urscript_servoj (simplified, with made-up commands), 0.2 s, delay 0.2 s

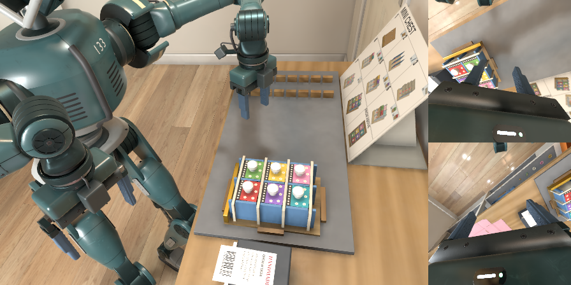R joints 110 52 -89 118 -71 98 -112, 373 -195 257, 0 0 -100, 0 100 0, 110. L joints 103 64 -94 121 -81 93 -133, 381 257 193, 1 -1 -100, 17 98 -1, 60. Torso joints 371. Base. Camera 749 -303 706, -50 54 -68, 79 60 -11
right: servoj([1.9131, 0.9122, -1.5569, 2.0681, -1.2471, 1.7172, -1.9597])
right: rq_move(0)
left: servoj([1.8015, 1.1204, -1.6473, 2.1133, -1.4179, 1.6180, -2.3227])
left: rq_move(115)
set_torso([0.371])
set_base([0.000, 0.000, 0.0000])

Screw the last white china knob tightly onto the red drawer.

right: servoj([1.9135, 0.9114, -1.5571, 2.0685, -1.2476, 1.7177, -1.9586])
left: servoj([1.8035, 1.1922, -1.6451, 2.1408, -1.4256, 1.6358, -2.2704])
